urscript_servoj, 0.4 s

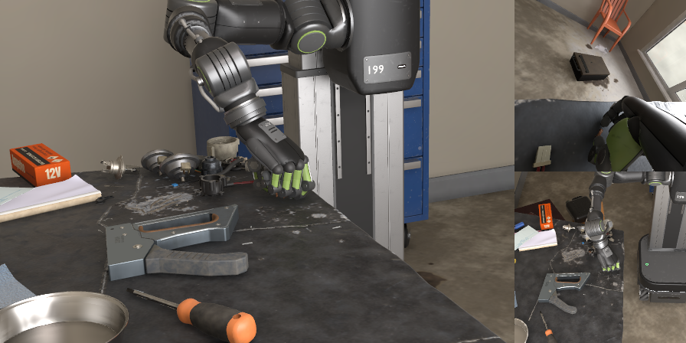R joints 143 78 29 85 -59 -62 -49, 474 -359 0, -12 -11 -99, 73 67 -16, 10, tips 18 33 97, 21 68 97, 7 50 70, -12 46 63, -26 44 58. Torso joints 574. Camera 1653 -757 429, -91 28 -30, 31 95 -5
servoj([2.4916, 1.3696, 0.4980, 1.4820, -1.0344, -1.0822, -0.8524])
rq_move(224)
set_thumb([0.018, 0.033, 0.097])
set_index([0.021, 0.068, 0.097])
set_middle([0.007, 0.050, 0.070])
set_ring([-0.012, 0.046, 0.063])
set_little([-0.026, 0.044, 0.058])
set_torso([0.574])

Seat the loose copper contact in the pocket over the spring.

servoj([2.4902, 1.3691, 0.4979, 1.4818, -1.0343, -1.0812, -0.8521])
rq_move(250)
set_thumb([0.018, 0.037, 0.097])
set_index([0.022, 0.061, 0.096])
set_ring([-0.012, 0.046, 0.064])
set_little([-0.026, 0.043, 0.058])
